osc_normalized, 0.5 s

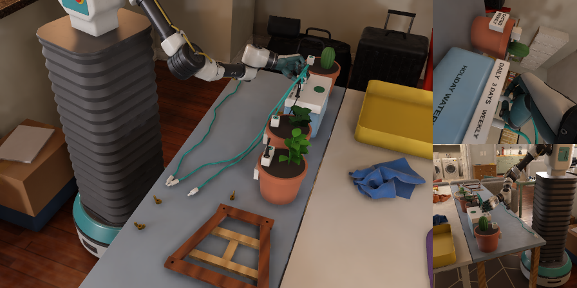R 358 -662 962, -5 -91 -40, 99 -9 7, 1, tips 15 36 106, 19 57 109, 6 46 62, -10 44 55, -22 43 50. Base. Camera -1018 -1263 1844, 62 46 -63, 61 -80 2

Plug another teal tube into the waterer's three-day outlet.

[-0.002, 0.003, -0.009, 0.000, 0.000, 0.000, 0.86, -0.025, -0.172, 0.108, -0.042, 0.197, 0.135, 0.000, 0.000, -0.005, 0.000, 0.000, 0.000, -0.003, 0.005, 0.001, 0.000, 0.000, 0.000]
